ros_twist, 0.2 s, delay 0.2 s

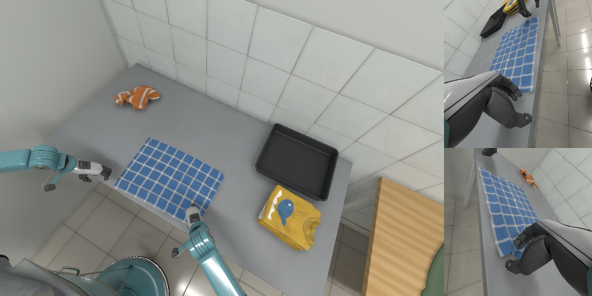R 495 -188 833, -3 -2 -100, 75 66 -4, 39, tips 15 21 124, 21 72 125, 4 80 126. L 458 253 848, -12 12 -98, -70 70 18, 43, tips 15 -18 124, 21 -76 125, 4 -76 126. Base. Camera 406 -290 1692, 45 15 -88, 45 -89 7

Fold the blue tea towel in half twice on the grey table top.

right_twist: {linear: {x: 0.012, y: 0.048, z: -0.004}, angular: {x: -0.01, y: 0.02, z: -0.60}}
right_gripper: {position: 0.034}
right_thumb: {thumb_x: 0.000, thumb_y: -0.020, thumb_z: 0.005}
right_index: {index_x: 0.000, index_y: 0.015, index_z: 0.005}
right_middle: {middle_x: 0.000, middle_y: -0.032, middle_z: 0.004}
left_twist: {linear: {x: 0.000, y: 0.000, z: 0.000}, angular: {x: 0.00, y: 0.00, z: 0.00}}
left_gripper: {position: 0.043}
left_thumb: {thumb_x: 0.000, thumb_y: 0.000, thumb_z: 0.000}
left_index: {index_x: 0.000, index_y: 0.000, index_z: 0.000}
left_middle: {middle_x: 0.000, middle_y: 0.000, middle_z: 0.000}
cmd_vel: {linear: {x: 0.000, y: 0.000}, angular: {z: 0.00}}
